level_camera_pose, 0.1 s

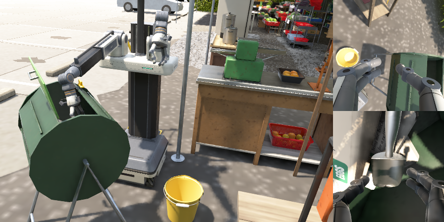R -467 717 1350, 29 93 -24, 8 23 97, 71, tips 0 -46 146, 12 43 146, -12 43 147. L -25 352 1357, -3 87 -50, -76 -34 -55, 27, tips 0 23 146, 12 -22 146, -12 -22 146. Camera 1570, 2 42 91, 100 -6 0
R383679587529593476508523597071t500500500i500500500m500500500 L494588589497587450424466445027t500500500i500500500m500500500

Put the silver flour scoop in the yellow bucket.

R383677588532593481508518598056t500506500i500488500m500488500
